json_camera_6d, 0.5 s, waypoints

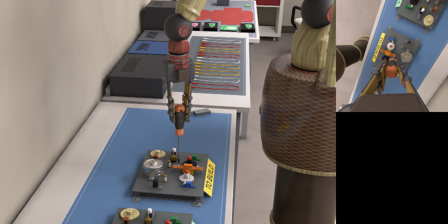R 35 9 1507, 2 91 41, -95 14 -26, 31. Base. Camera 847, 0 -91 -41
{"arm": {"position": [0.035, 0.009, 1.507], "rotation": [0.297, 0.389, -0.872, -0.955, 0.139, -0.264], "gripper": 0.031}, "base": [0.000, 0.000, 0.000]}

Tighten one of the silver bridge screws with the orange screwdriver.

{"arm": {"position": [0.033, 0.008, 1.506], "rotation": [0.984, 0.072, -0.166, -0.181, 0.417, -0.891], "gripper": 0.020}, "base": [0.000, 0.000, 0.000]}
